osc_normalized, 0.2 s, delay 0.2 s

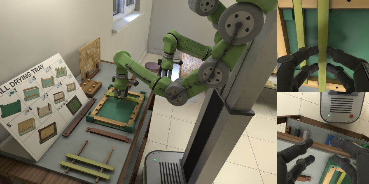R 192 -190 126, 0 0 -100, -7 100 0, 33, tips 18 -25 147, 18 24 147, -18 24 147, -18 -24 147. L 433 -72 61, -2 -14 -99, 25 96 -14, 10, tips 18 12 146, 18 -14 146, -18 -13 146, -18 12 146. Base. Camera 390 749 665, -5 -83 -56, -100 -1 10

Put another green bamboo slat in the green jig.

[0.000, 0.000, 0.000, 0.000, 0.000, 0.000, 0.48, 0.000, 0.000, 0.000, 0.000, 0.000, 0.000, 0.000, 0.000, 0.000, 0.000, 0.000, 0.000, 0.001, 0.001, -0.004, 0.000, 0.000, 0.000, 1.00, 0.000, 0.000, 0.000, 0.000, 0.000, 0.000, 0.000, 0.000, 0.000, 0.000, 0.000, 0.000, 0.000, 0.000, 0.000]
